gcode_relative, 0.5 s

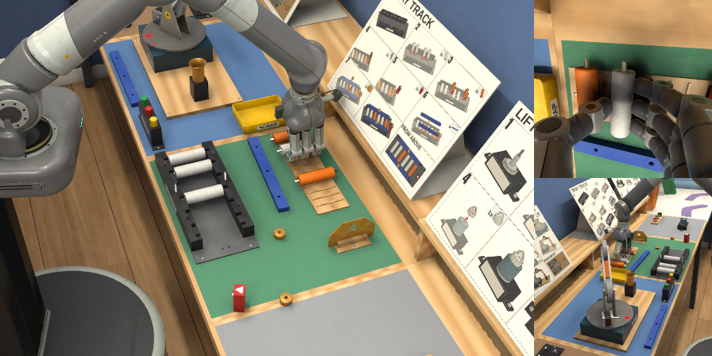R 662 165 32, -2 18 -98, 30 -94 -17, 21, tips 0 -24 175, 30 20 178, 0 20 178, -30 20 178. Base. Camera 489 -1245 1238, 5 73 -68, 100 -6 1

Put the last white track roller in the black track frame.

G91 G1 X-4.5 Y-4.2 Z27.3 A-0.1 B-1.0 C0.0 S5.8
